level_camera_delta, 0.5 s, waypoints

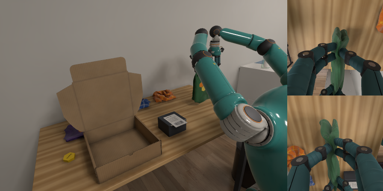R 438 306 1079, 0 100 0, 47 0 -88, 2, tips 0 -14 146, 12 5 147, -12 5 147. L 332 311 1023, -1 100 -1, -47 0 88, 2, tips 0 15 145, 12 -4 146, -12 -4 147. Base. Camera 1362, -3 39 92, 100 9 0

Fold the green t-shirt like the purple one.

R571496475499500500498t500529484i500478488m500477487 L570495474500500500498t500472484i500521488m500523487 B500500500
